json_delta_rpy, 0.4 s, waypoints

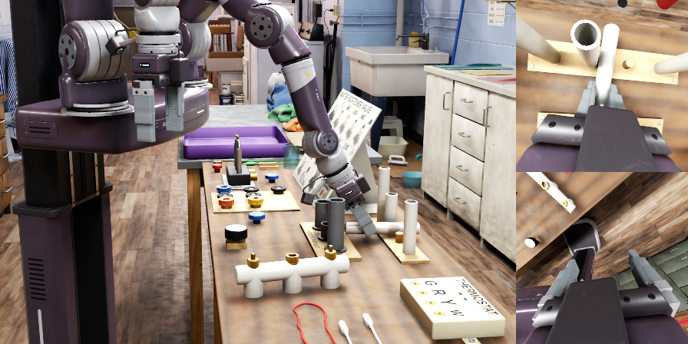R 234 -283 321, 0 0 -100, 0 -100 0, 94. L 495 208 29, 47 17 -87, 34 -94 0, 25. Base. Camera 759 -1335 527, -31 92 -23, 95 32 0

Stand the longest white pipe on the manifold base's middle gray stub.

{"right": {"position": {"x": -0.1, "y": -0.2, "z": 0.1}}, "left": {"position": {"x": 3.1, "y": -9.6, "z": 150.6}, "grip": 0.00}, "base": {"forward": -0.1, "left": -0.1, "turn_left": 0.0}}
